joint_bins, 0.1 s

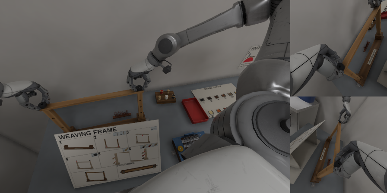R joints 99 91 -120 119 -64 23 149, 489 -262 308, 1 1 -100, 59 81 1, 22, tips 15 31 133, 26 67 134, 7 69 135, -11 46 60. L joints 107 60 -123 117 68 -16 42, 636 131 307, 0 0 -100, -63 78 0, 21, tips 15 -32 134, 26 -70 135, 7 -67 134, -11 -46 60. Torso joints 797. Base. Head -34 49. Camera 120 -45 735, 54 -37 -75, -56 -83 0

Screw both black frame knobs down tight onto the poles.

128 128 128 128 128 128 128 17 128 128 128 128 128 128 128 128 128 128 128 128 129 128 128 128 128 128 128 18 128 136 130 129 124 129 128 125 129 128 128 128 128 128 128 128 128 128
